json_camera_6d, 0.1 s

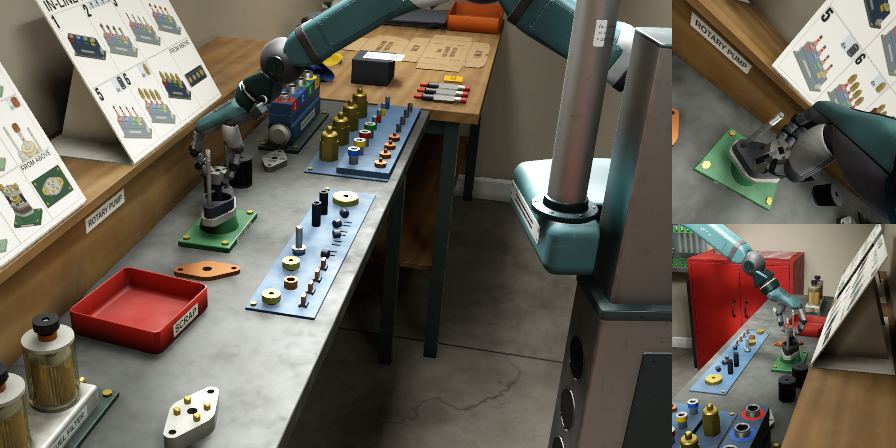R -209 -95 1487, -4 90 44, -95 -17 25, 30, tips 16 25 124, 21 70 125, 4 70 125. Base. Camera 1472, 3 -91 -42
{"arm": {"position": [-0.209, -0.095, 1.487], "rotation": [-0.301, 0.404, -0.864, -0.953, -0.170, 0.253], "gripper": 0.030, "thumb": [0.016, 0.025, 0.124], "index": [0.021, 0.070, 0.125], "middle": [0.004, 0.070, 0.125]}, "base": [0.000, 0.000, 0.000]}

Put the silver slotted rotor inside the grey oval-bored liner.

{"arm": {"position": [-0.209, -0.093, 1.488], "rotation": [-0.301, 0.404, -0.864, -0.953, -0.170, 0.252], "gripper": 0.016, "thumb": [0.018, 0.048, 0.117], "index": [0.020, 0.053, 0.121], "middle": [0.005, 0.062, 0.122]}, "base": [0.000, 0.000, 0.000]}
